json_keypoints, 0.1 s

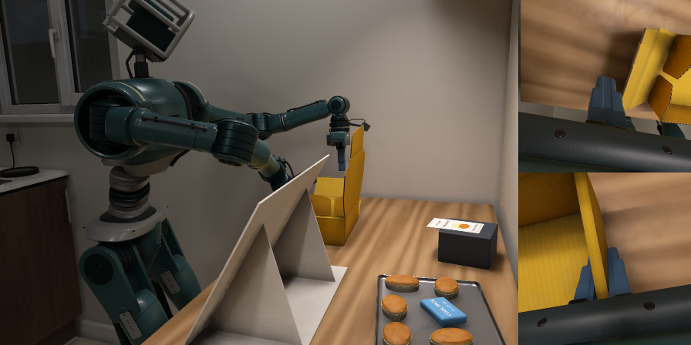R 494 -31 27, 55 -10 -83, -17 -99 0, 10. L 557 352 134, 4 -13 -99, -16 -98 12, 0. Base. Camera 576 -1194 431, -19 96 -20, 98 19 -4
{"right": {"points": [427.2, -19.0, 126.3, 496.1, -16.2, 27.0, 491.1, -45.3, 27.1]}, "left": {"points": [552.1, 366.6, 253.2, 555.8, 341.7, 135.5, 559.1, 361.3, 133.1]}, "base": [0.0, 0.0, 0.000]}

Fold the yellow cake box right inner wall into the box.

{"right": {"points": [426.3, -18.2, 111.2, 497.0, -15.9, 13.3, 492.2, -43.8, 13.2]}, "left": {"points": [554.4, 366.9, 251.2, 557.9, 341.9, 133.5, 561.1, 361.6, 131.1]}}
